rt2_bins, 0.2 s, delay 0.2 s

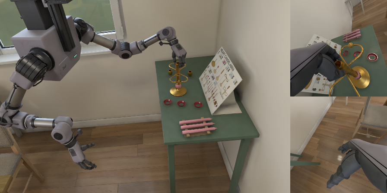R 242 -296 70, 36 55 -75, 26 -84 -48, 96, tips 15 -12 123, 26 105 124, 5 106 125, -16 106 122, -40 102 103. L 612 401 232, 0 1 -100, -73 68 1, 27, tips 18 -25 124, 22 -68 125, 5 -66 125, -12 -42 56, -28 -39 51. Base. Camera 785 -926 1033, -25 74 -62, 97 23 -10

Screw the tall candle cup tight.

0 128 128 128 128 128 128 0 128 128 128 128 128 128 128 128 128 128 128 128 128 128 128 128 128 131 129 127 134 223 126 128 128 128 128 128 128 128 128 128 127 128 128 127 128 128 128 128
